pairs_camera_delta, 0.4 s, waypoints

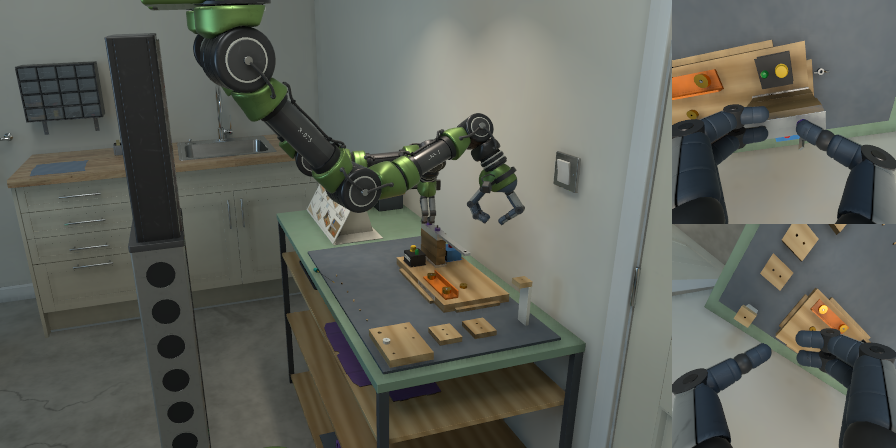R 394 -3 1456, 0 93 37, -87 -19 46, 24, tips 0 -21 129, 12 20 130, -12 20 131. L 281 -9 1817, 3 94 34, -1 -34 94, 26, tips 0 21 128, 12 -23 130, -12 -23 131. Base. Camera 778, -3 -94 -34

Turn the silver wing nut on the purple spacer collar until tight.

R: position x=+0 y=+0 z=+1 grip=+1 thumb thumb_x=+0 thumb_y=+0 thumb_z=+0 index index_x=+0 index_y=+0 index_z=+0 middle middle_x=+0 middle_y=+1 middle_z=+0 | L: position x=+15 y=-5 z=+18 rotation rx=-0.1 ry=-0.1 rz=+0.0 grip=+5 thumb thumb_x=+0 thumb_y=+5 thumb_z=+2 index index_x=+0 index_y=+0 index_z=+0 middle middle_x=+0 middle_y=+0 middle_z=+0 | base forward=+0 left=+0 turn_left=+0.0
